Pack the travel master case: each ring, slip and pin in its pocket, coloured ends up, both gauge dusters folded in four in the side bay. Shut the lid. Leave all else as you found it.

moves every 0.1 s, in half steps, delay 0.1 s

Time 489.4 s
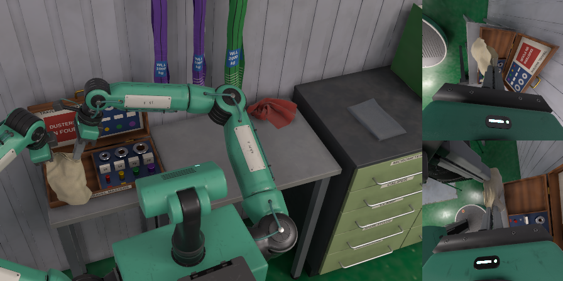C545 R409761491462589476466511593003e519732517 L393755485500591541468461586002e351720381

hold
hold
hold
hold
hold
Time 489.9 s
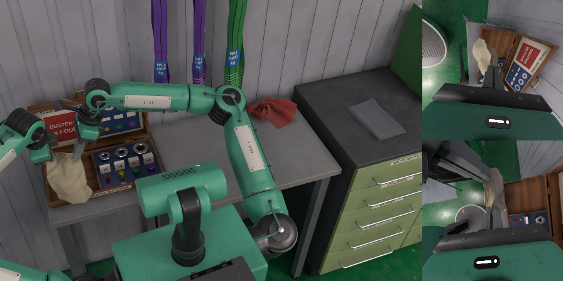C545 R409761491462589476466511593003e519732517 L393755485500591541468461586002e351720381

hold
hold
hold
hold
hold
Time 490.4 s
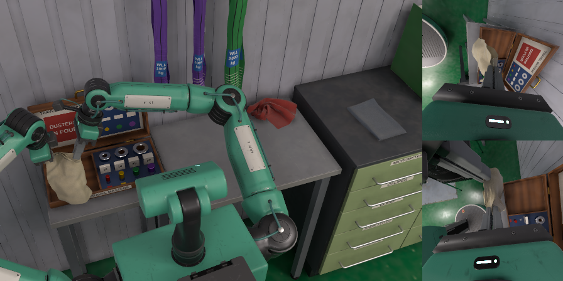C545 R409761491462589476466511593003e519732517 L393755485500591541468461586002e351720381

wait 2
R503500499 L503502499
R503504497498500499500 L503508499498500499500
R503510497495500496500 L502518496496500498500
R503516499494498493500 L502526496495500496500
R500518504493498492500 L499530497494500495500
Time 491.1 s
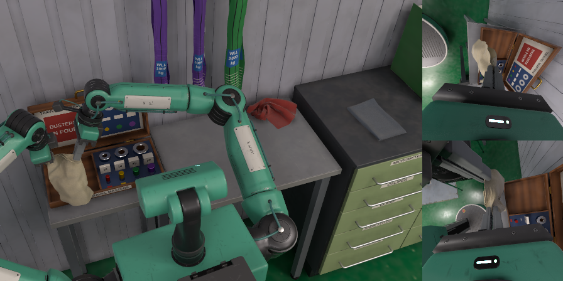C545 R409762491463590475466512593003e519733518 L392758485500592540468462587002e350721381

R497518512492500494500 L498532499494502495500
R493514519493500497500 L498528508494502495500
R493510525495500497500 L495524515494500495500
R494506528496500498500 L493516525495500497500e503494526
R492506527496500500500 L491510529496500498500
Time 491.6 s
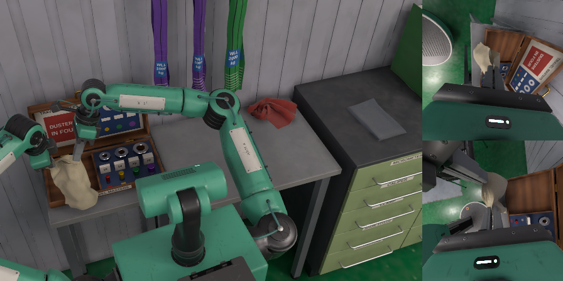C545 R407767495468590469466520592003e515737518 L391766487505594535467469589002e349724384

R492506527496500500500 L493504530496500498500
R492506527496500498500 L490504531495500497500
R492506527 L490506531
R491508529 L490506531497500501500
R493508530 L492506532
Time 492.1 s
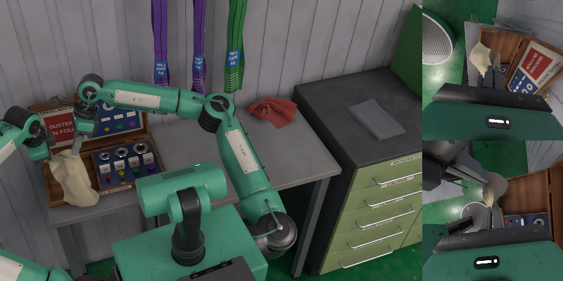C545 R404769503469589466466524591003e512741518 L388768495508595531467473590002e350723392

R494508528 L492506532
R492508527 L492506532e508496530
R492508527 L492506532500500500500e508496530
R494510528 L492508532e506500529
R493510530502500501500 L492510532502500501500
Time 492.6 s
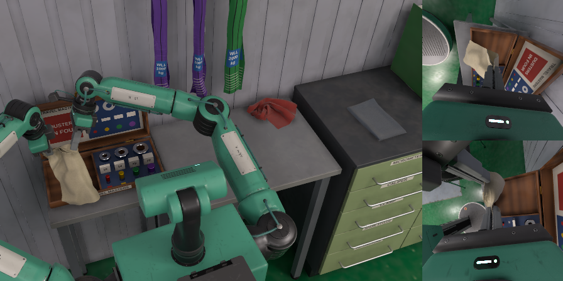C545 R401772511469589466466524591003e508743517 L385771504507595530467474591002e352722399

R493512530505500503500 L492508532504500502500
R491512529507500503500 L492510532505500503500
R493512530507500503500 L492510532508500502500
R494512528507500503500 L492512532508500502500
R493512530509502504500 L492512532509500504500
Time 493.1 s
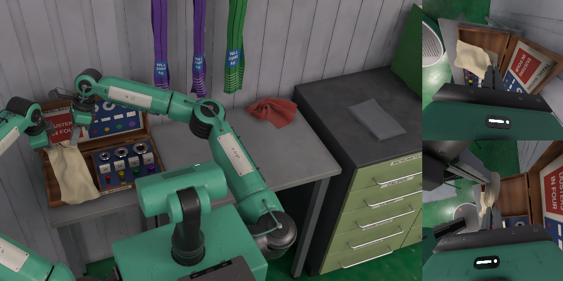C545 R398776519468590469466519592003e505745516 L382774513506594533467470590002e352723405

R494510528509500504500 L492510532509500504500
R495508526509500504500 L491510529509500504500e503504517
R494506523512500503500 L492508527512500503500e505502513
R496504518512500503500 L495506524514500504500e502504510
R497504516511500505500 L497502521513500506500
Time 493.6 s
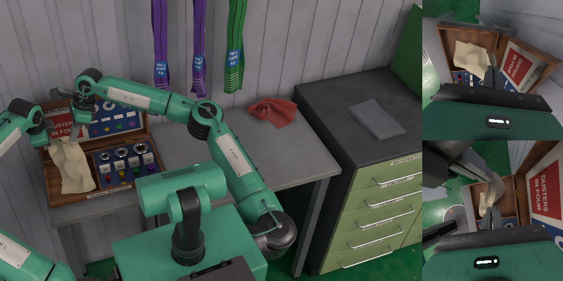C545 R396779527465591477466510593003e504746516 L379778522503591541468462587002e353725409

R499502517511500505500 L496502518511500505500
R500502515509500504500 L497504516510500502500
R498500508505500503500 L497502512508500502500
R500500504504500502500 L499500506505498503500
R502500501
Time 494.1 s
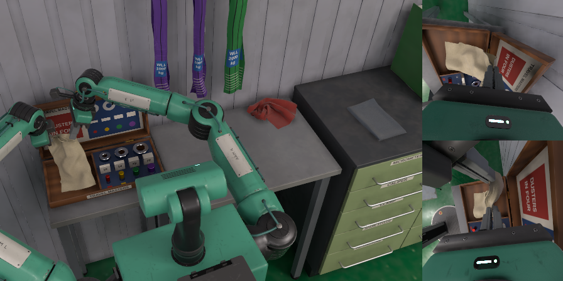C545 R394780531462591485466501594003e504746516 L377779527501587550470453583002e352726409

L504498500
hold
hold
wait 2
R503500499502500501500 L503502499
R504506500 L503506499502500501500
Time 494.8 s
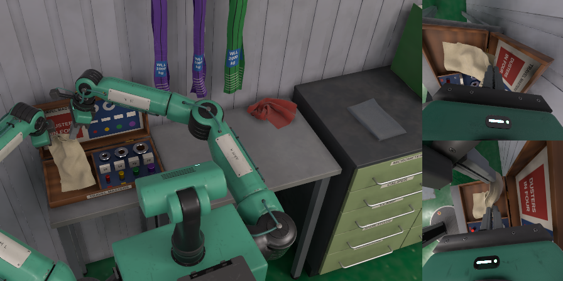C545 R394781532462591486466500594003e504746516 L377779527500586551469452582002e352726410

R504514502504500502500 L504514502504500502500
R505520504505500503500 L505522503505500503500
R505526504506500501500 L506528501507502503500
R507528503506500501500 L507528499510502502500
R507528499508500502500e510506507 L508528493508500502500
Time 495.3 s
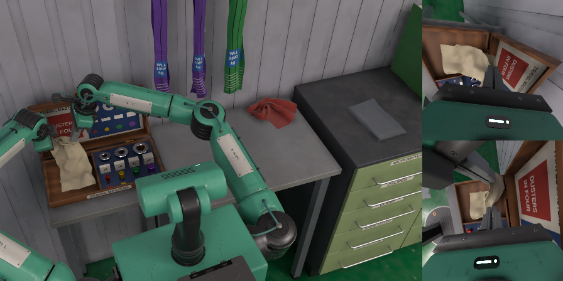C545 R394785533461591489466496594003e506748518 L377784528498584554471448580002e351728409

R509528495508498502500e512504508 L510526489506500501500e490520498
R511526490506498501500 L514524484506500501500e483532494
R513524486507498499500 L513524482506502501500
R515522483507498499500 L512520479506502501500
R514520480505498498500 L515520478
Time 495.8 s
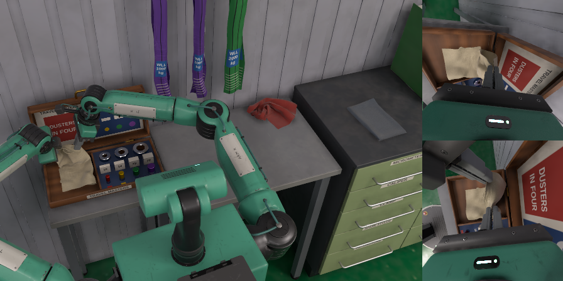C545 R396793531460592495465490593003e510748520 L380792525498581559472443577002e348733406

R514518480504500500500 L515518478504500502500
R515518478505500498500 L515518478506500501500e488522488
R515518478 L514518475506502501500e483532483
R514516475503498499500 L512518475504502500500e484534486
R514518475503498497500 L514520475504500500500e490522489
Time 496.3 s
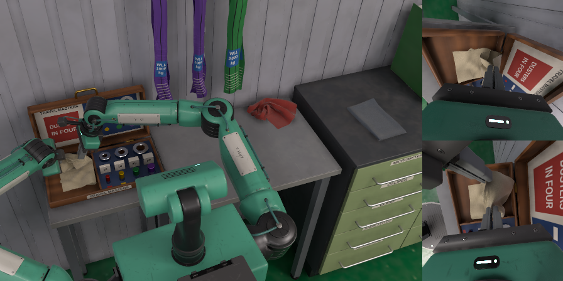C545 R399799526462592499464486592003e513748521 L383797519498578563473439574002e345738402

R515518478503498497500 L515520478504502500500e492514488
R515518478503498499500 L513520477504502500500e490526489
R512518479503498499500 L513520477504502500500e485542489
R512520479503498497500 L512522479504502500500
R512522479503500497500 L509524480504502500500
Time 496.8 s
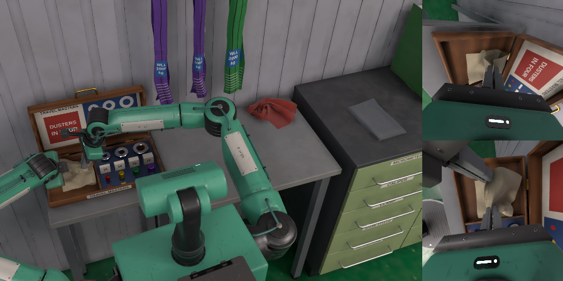C545 R402804520463593501462484591003e515748522 L386803513499575566474436572002e341745397

R511522481503500499500 L510524483504502500500
R510522483503498499500 L510526483
R509524486 L509526486
R507522490 L505524489e496524500
R506516492 L503518493e493526497
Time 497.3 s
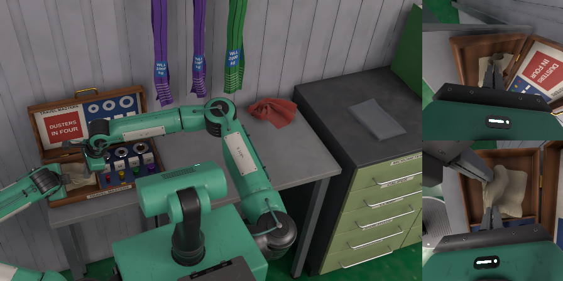C545 R404811515465594503461482590003e515749522 L388811509500573568474434571002e339751394

R503508495 L503510495e495522497
hold
hold
R503498499
hold
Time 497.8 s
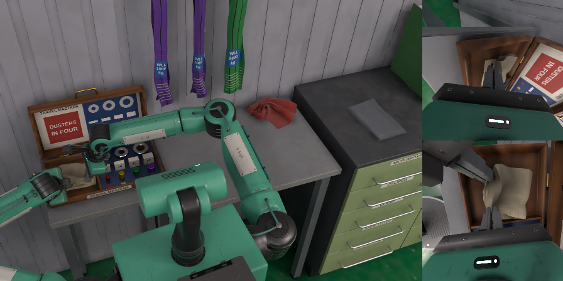C545 R404814514465594503461483590003e515750522 L388814508500574568474435571002e338755394

R503498499500500500510 L503498499500500500512
R503500499 L503500499
R503502499 L503502499
R503502497 L503502499
R503500497500500500508 L503500497500500500508
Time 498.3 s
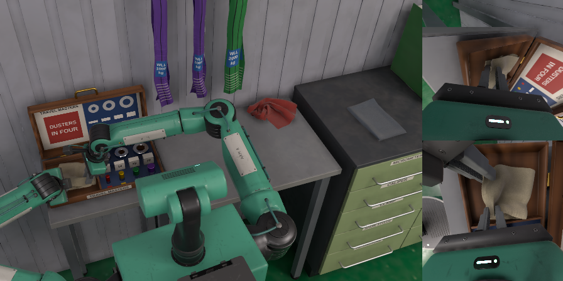C545 R404814514465594503461483590013e515750522 L388814508500574568474435571014e338755394

R504498495
R503498495 L504496495
R503494493 L504492491
R504492491 L504488486
R507486490 L504484482
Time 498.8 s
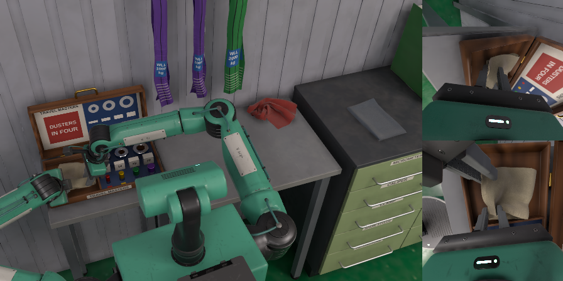C545 R405814513465594503461483590021e515750522 L388814506501574568474435571022e338755393

R507482490 L505482480
R507478490 L505480480
R508476493 L504476478
R510470492 L503470475
R513462491 L504464473
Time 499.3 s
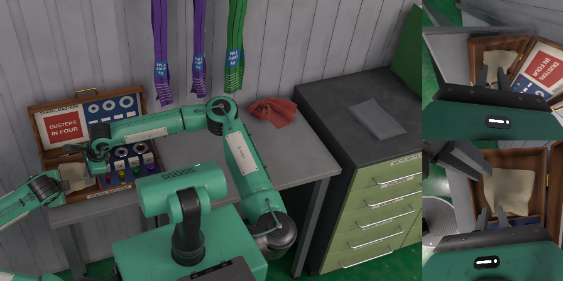C545 R406809511465594503461483590021e517747522 L389809501501574568474435571022e338755388

R516452490 L500454471
R518446489 L496446471e501488465
R520442490 L493442472e503488466
R519440491e514468493 L494442475e503492470
R516448494 L495448482e500494476
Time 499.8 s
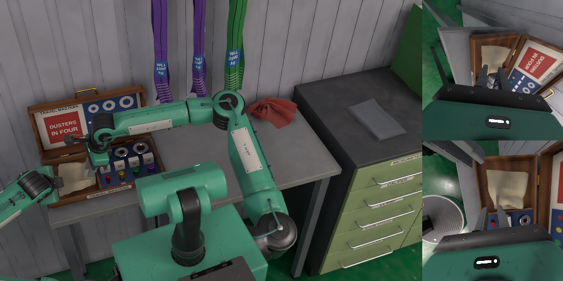C545 R410796508465594503461483590021e521740521 L388796493500573568474435571022e338753379

R513460495 L497458488e500494485
R510478498 L499478493e500496491
L501492498
hold
hold
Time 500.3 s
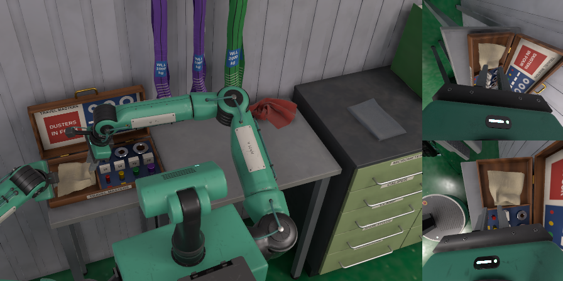C545 R412789508465594503461483590021e523736520 L387789491501574568474435571022e338752375

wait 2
B499498500
B497492500
B493483500
R507496499 B489473500
B486465500
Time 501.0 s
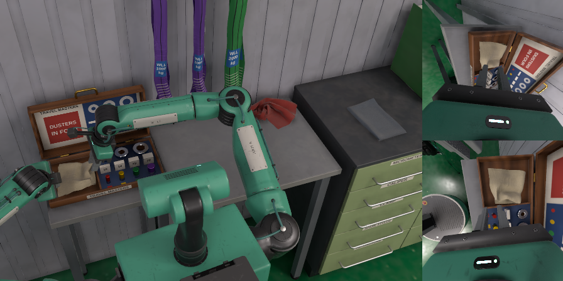C545 R415789508466594503461483590021e527736521 L390789491501574568474435571022e342751375

B483457500
B480451500
B478445500
B476441500
B475438500
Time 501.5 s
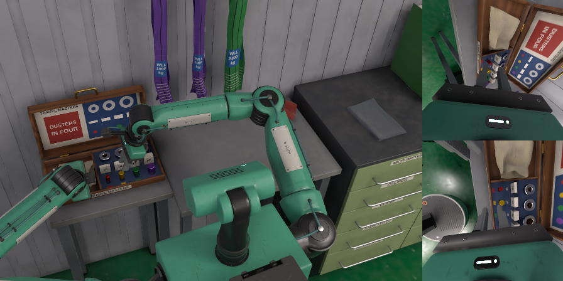C545 R442789509465594503461483590021e553735521 L416789492501574568474435571022e368751376

B474436499
L501498498 B474436499
B474437500
B475439500
R501498498 B477443500
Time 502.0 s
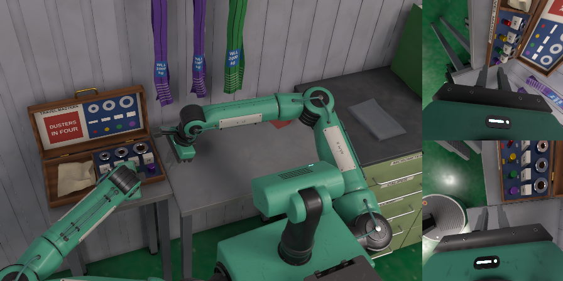C545 R479789510465594503461483590021e590736522 L453789493501574568474435571022e405752377

B479448500
B482455500
B484462500
B487469500
B491477500
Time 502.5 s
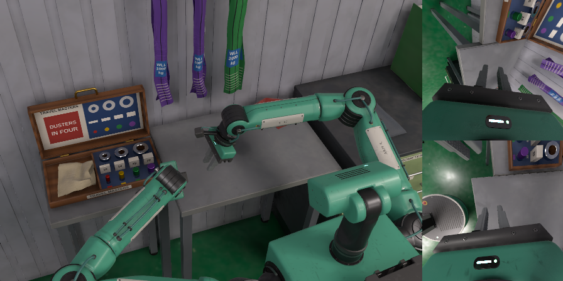C545 R508789511465594503461483590021e618736523 L482789494500574568474435571022e434752377

B495487500
hold
hold
hold
hold
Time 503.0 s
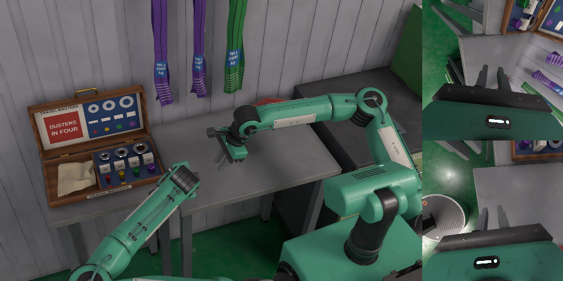C545 R514789511465594503461483590021e625736523 L489789494501574568474435571022e441752378

hold
hold
hold
hold
R507498503500502500500 L503496499497504501500
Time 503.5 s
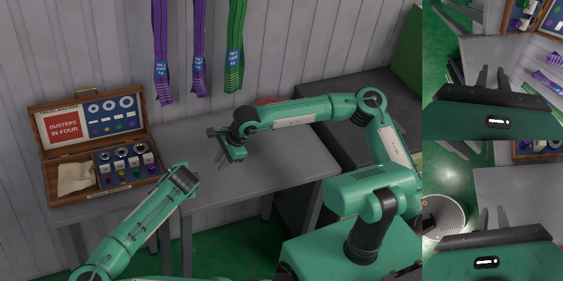C545 R514789511465594503461483590021e625736523 L489789494501574568474435571022e440752378

R512498512500504500500 L503494497495508502500
R522498523499508497500 L503492497489514504500
R529498533497512497503 L502490496485520504503
R534498540497516497500 L502488496482526505500
R537498544500516496500 L502486496480528506500
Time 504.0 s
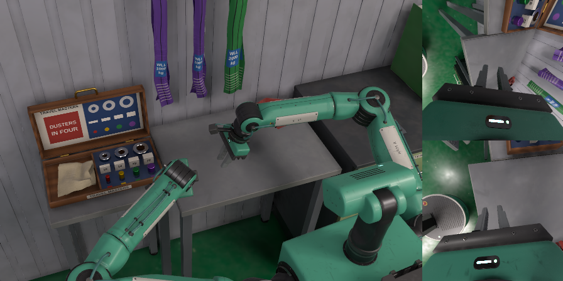C545 R518789515467594504466484593024e629736524 L489788494506579562483440578025e441750379

R538498546500516496500 L501488494480528506500
R538498546498516495500 L501486494480528506503
R537498544498516495500 L501486494480530506500
R537498544498516495500 L501486494478530505500e506478534
R537498544500518496500 L501488494480528506500e508476535
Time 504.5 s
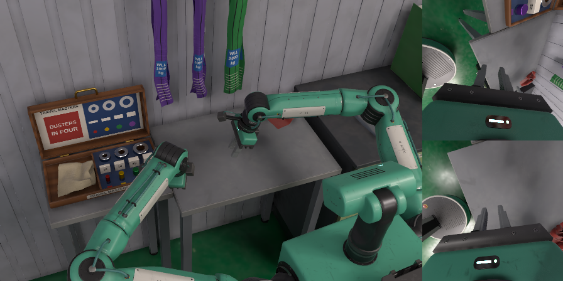C545 R527789528472596507480487597024e636735526 L488785493515589543508456589028e442746385

R539498544500518496503 L503488495481528507503e508480535
R539498544498516495500 L503492497485532509500e507486536
R538498546498516495500 L503496503491534509500e506488534
R537498544498516495500 L504500506495532511500
R537498544500516496500 L506502505495532511500
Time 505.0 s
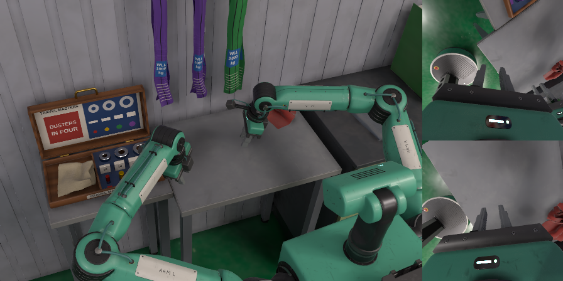C545 R537789540478597509495489599027e642735527 L488783492519595524537471588031e443741393

R537498544500516496500 L506502505495534511500
R537498544498516495500 L506500507496534509504
R537498544498516495500 L506500507496534509500
R539498544498516495503 L506502505497534512500
R537500544500518496500e509500500 L506502505497532512500
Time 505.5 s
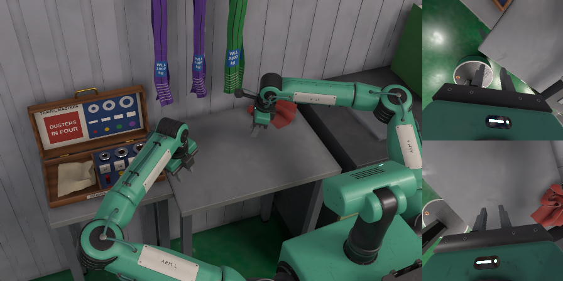C545 R546789553484598511509491599027e646736527 L489784494515598514565479573035e445740401

R533502542499518497500e506500501 L506500507495532511500e513488530
R531504538498520499500 L506500507495534511500e513486530
R530510536498520499500 L506500507495534511503
R527512532498520499500 L504500506495534511500
R521512530498518499503 L504500506495534511504
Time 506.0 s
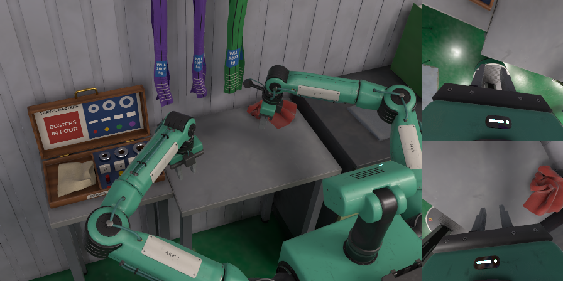C545 R555790564488599511526492596030e650736528 L490785496508599506586490549035e448737408

R520512529497518501500 L504500506496532509500
R522512528499520502500 L506502507496532509500
R522512528499520502500 L507502508497534505500
R522512528498518499500 L509502509499536502500
R521512530498520499500 L509504509500534500500e504502515
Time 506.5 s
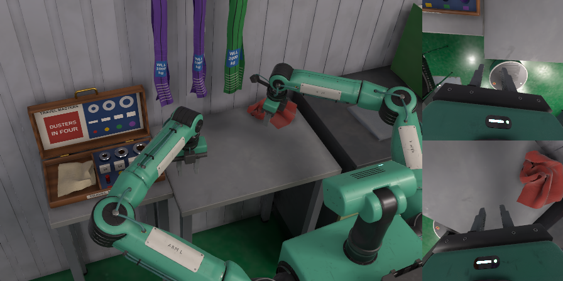C545 R560794573490599511543494590033e651739528 L491785498501600501598499520039e450737415

R520512529499520502503 L510506507503534499500e505502513
R522512528499520502500 L510504507503534499500
R522512528498518499500 L512502508501534498500
R520512529498518499500 L511504510500534500500
R520512529497520501500 L509504509500534500500
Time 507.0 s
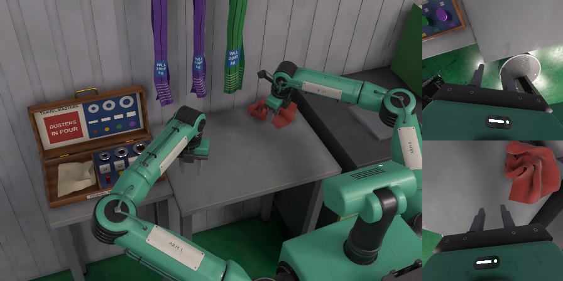C545 R566798581492599511559496581036e652741529 L493787501502600501599498488039e450738418

R522512528499520502500 L509504509500534500500
R522512528499518502500 L510504507502534501500
R521512530498518499500 L510504507502534501500e506502516
R520512529498520499503 L510504507500534500500e506500516
R520512527498520499500 L509504509500534500500
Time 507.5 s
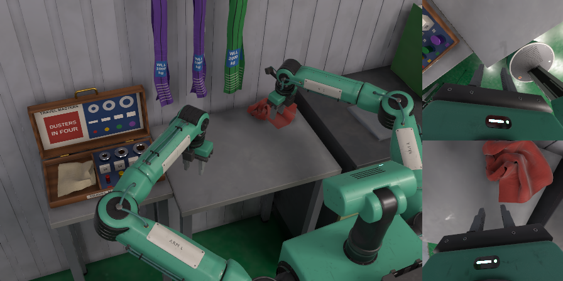C545 R571802589493599510572498569036e652744530 L495788504502600501590499457039e451740421

R522512528499520502500 L509504509499534502500
R519512526499518502500 L508502506499532502500
R518510524498516499500 L506502505499528502500
R513506515498510499500 L505502504502520501500
R507502508500506500500 L504500502502512501500
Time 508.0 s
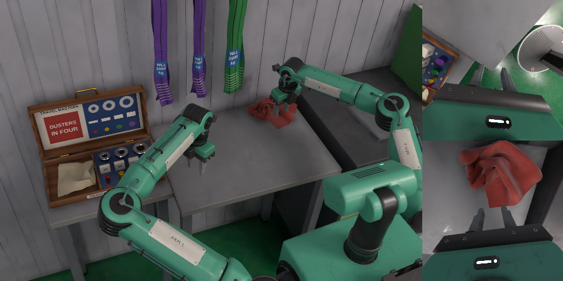C545 R576806597494599509583500555039e650747531 L497790506501600500573499432039e452741425

R505500503 L503498499
hold
L501498498500500500500
hold
hold
R501502498
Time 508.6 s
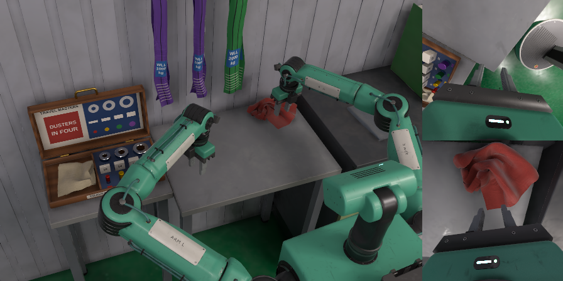C545 R577806598495599509585500553039e650748531 L498790507500600500569500428039e452742425

R501508498
R502518501498498499500
R502526501496496498500
R502530501495494497500
R503534499495494496497
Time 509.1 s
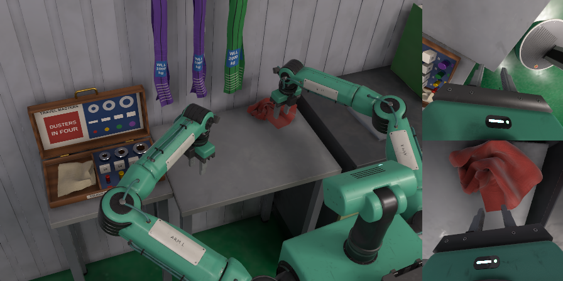C545 R577811599496600507584500555039e649750532 L498790507500600500569500428039e452742425

R504534500497494497500
R504528502496496498500
R502520501496498498500
R501512498498498499500
hold
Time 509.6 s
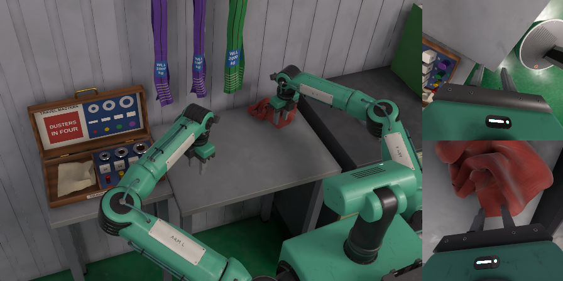C545 R578819600498600503582500558036e646755533 L498790507500600500569500428039e452742425

hold
hold
R503500499
R503504499
R501508498
R501508498
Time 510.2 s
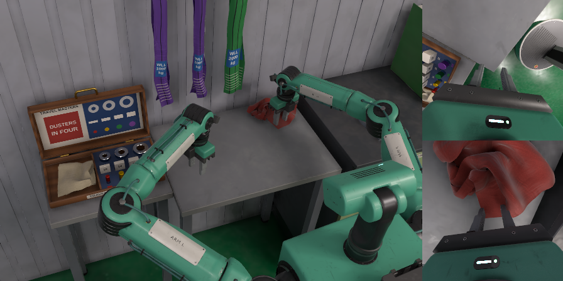C545 R578820600498600503581500558036e646756533 L498790507500600500569500428039e452742425

R501506498
hold
R501504498
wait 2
R501502498
R501502498500500500490
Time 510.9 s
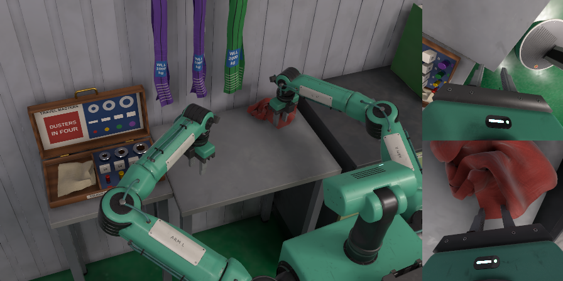C545 R578821600498600503581500558036e645757533 L498790507500600500569500428039e452742425

R501502498500500500490
R501502498500500500490 L503498499
R501502498500500500490
R502502496500500500490
R503502497500500500492
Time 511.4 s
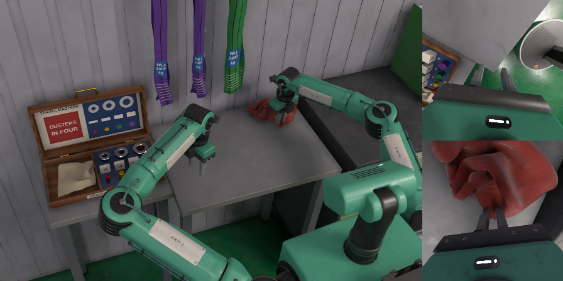C545 R577821600498600502581500558013e645757533 L498790507500600500569500428039e452742426

R503502499500500500493
hold
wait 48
R502494496
R501484494
R498466486502498501495
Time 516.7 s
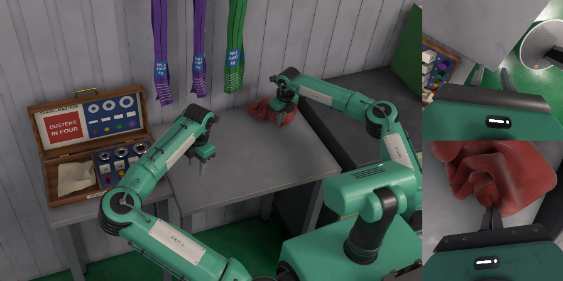C545 R578821599498600502581500558003e645757533 L498790507500600500569500428039e452742426

R495448478502496501500
R493438472502494501500
R489436471502492501500
R487436470502490501500
R488438468502490501500
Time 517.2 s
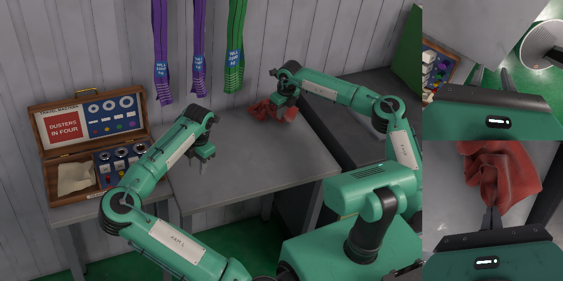C545 R576808594497600504579500562002e649749532 L498790507500600500569500428039e452742425

R488436468501490503500
R488436468501490503500
R486438467500490500500
R482438467500488500500
R478440468500486500500
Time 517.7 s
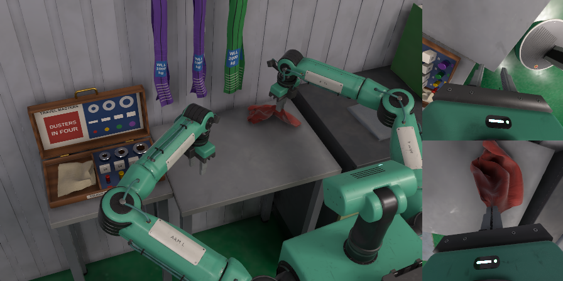C545 R572791586495600505572500569002e651741529 L498790507500600500569500428039e452742426

R476442467500486500500
R474444466500484500500
R474442466500484500500
R474442466500486500500
R474442466500486500500e472472485
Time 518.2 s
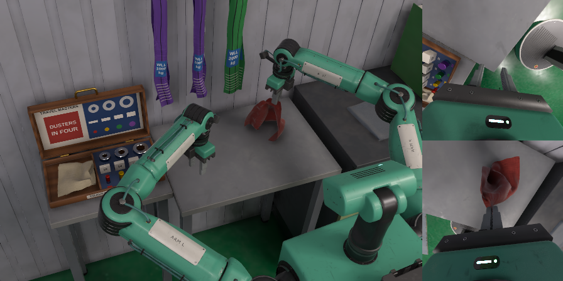C545 R565776577495600505562500578002e647734527 L498790507500600500569500428039e452742426

R476442467499484502500
R476442467500484500500
R476442467500484500500
R473442468500484500500
R473442468500484500500
